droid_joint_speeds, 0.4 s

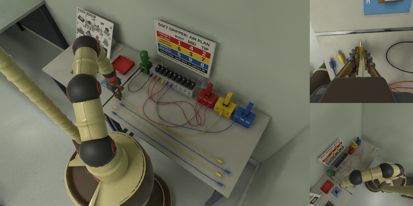R joints -64 50 33 75 0 21 -43, 294 537 877, 0 0 -100, 95 30 0, 12. Torso joints 467. Base. Camera 109 -364 2135, 24 47 -85, 81 -57 -9

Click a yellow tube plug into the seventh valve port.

[0.19, -0.09, -0.08, -0.02, -0.01, 0.17, 0.80, 1.00, 0.000, 0.000, 0.000, 0.000]
